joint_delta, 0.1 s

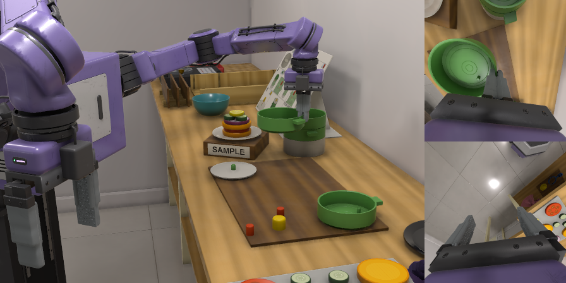R joints 150 0 -46 83 49 -91 -20, 468 -502 249, 0 0 -100, 0 100 0, 94. L joints 112 66 78 89 -40 -121 -19, 524 402 158, 0 0 -100, 99 13 0, 4. Torso joints 675. Base. Camera 867 -954 543, -39 87 -31, 92 40 -3

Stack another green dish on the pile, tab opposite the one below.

R500500500498500498501500 L487502541374509427289496 T499 B500500500
